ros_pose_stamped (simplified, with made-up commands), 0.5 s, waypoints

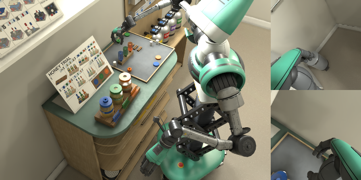R 506 -484 941, 0 0 -100, 79 -61 0, 42, tips 15 18 124, 23 75 125, 7 75 125, -10 40 66, -21 39 60. L 350 454 970, -1 1 -100, -82 -57 0, 96, tips 15 12 123, 21 -106 124, 4 -106 125, -12 -107 122, -28 -104 102. Base. Camera 448 1001 2083, -3 -67 -74, -100 5 -1
right_pose: {position: {x: 0.5063, y: -0.4840, z: 0.9407}, orientation: {x: -0.897, y: -0.443, z: 0.000, w: 0.002}}
right_gripper: {position: 0.0421}
right_thumb: {thumb_x: 0.0146, thumb_y: 0.0181, thumb_z: 0.1240}
right_index: {index_x: 0.0233, index_y: 0.0754, index_z: 0.1255}
right_middle: {middle_x: 0.0066, middle_y: 0.0750, middle_z: 0.1250}
right_ring: {ring_x: -0.0101, ring_y: 0.0400, ring_z: 0.0661}
right_little: {little_x: -0.0212, little_y: 0.0386, little_z: 0.0598}
left_pose: {position: {x: 0.3502, y: 0.4545, z: 0.9699}, orientation: {x: -0.886, y: 0.463, z: 0.006, w: 0.005}}
left_gripper: {position: 0.0960}
left_thumb: {thumb_x: 0.0151, thumb_y: 0.0120, thumb_z: 0.1231}
left_index: {index_x: 0.0211, index_y: -0.1057, index_z: 0.1242}
left_middle: {middle_x: 0.0040, middle_y: -0.1062, middle_z: 0.1253}
left_ring: {ring_x: -0.0125, ring_y: -0.1069, ring_z: 0.1215}
left_little: {little_x: -0.0281, little_y: -0.1044, little_z: 0.1022}
base: {forward: 0.0000, left: 0.0000, turn_left: 0.000}

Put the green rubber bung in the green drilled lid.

right_pose: {position: {x: 0.5057, y: -0.6369, z: 0.8683}, orientation: {x: -0.957, y: -0.291, z: -0.001, w: -0.001}}
right_gripper: {position: 0.0423}
right_thumb: {thumb_x: 0.0145, thumb_y: 0.0186, thumb_z: 0.1240}
right_index: {index_x: 0.0233, index_y: 0.0754, index_z: 0.1247}
right_middle: {middle_x: 0.0065, middle_y: 0.0744, middle_z: 0.1254}
right_ring: {ring_x: -0.0102, ring_y: 0.0402, ring_z: 0.0655}
right_little: {little_x: -0.0209, little_y: 0.0387, little_z: 0.0598}
left_pose: {position: {x: 0.3503, y: 0.4544, z: 0.9697}, orientation: {x: -0.886, y: 0.463, z: 0.006, w: 0.005}}
base: {forward: 0.0001, left: 0.0000, turn_left: 0.000}
